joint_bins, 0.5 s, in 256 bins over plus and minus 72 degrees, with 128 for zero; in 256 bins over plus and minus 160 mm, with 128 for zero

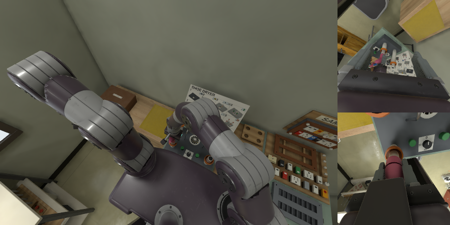R joints -56 46 34 80 0 20 57, 286 146 192, 0 0 -100, -2 -100 0, 40. L joints 85 12 38 104 22 49 -158, 144 436 353, 25 -37 -90, 82 57 -1, 94. Torso joints 910. Base. Camera 2 35 991, 47 24 -85, 45 -89 0

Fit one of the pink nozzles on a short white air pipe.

128 131 128 126 128 126 128 4 128 128 128 128 128 128 128 255 128 128 128 128
